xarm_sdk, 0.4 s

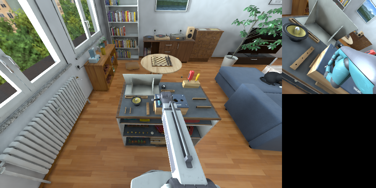R 669 22 161, -1 -1 -100, 100 -1 -1, 0, tips 18 38 104, 20 54 103, 7 32 74, -8 29 67, -17 31 59. Base. Camera 36 173 879, 73 2 -69, 2 -100 0
arm.set_servo_cartesian([668.9, 22.0, 161.3, -179.2, 0.8, 89.6])
arm.set_gripper_position(0)
arm.move_thumb(17.6, 37.9, 104.3)
arm.move_index(19.5, 54.1, 102.9)
arm.move_middle(6.9, 32.1, 73.8)
arm.move_ring(-7.9, 28.7, 67.1)
arm.move_little(-16.6, 31.3, 58.6)
base.move(0.0, 0.0, 0.0)

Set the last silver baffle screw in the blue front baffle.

arm.set_servo_cartesian([670.8, 19.7, 156.0, -179.2, 0.8, 89.6])
arm.move_thumb(17.8, 41.8, 101.8)
arm.move_index(20.0, 50.3, 100.8)
arm.move_middle(6.9, 32.0, 73.6)
arm.move_ring(-8.1, 28.7, 65.7)
arm.move_little(-16.1, 31.3, 59.2)
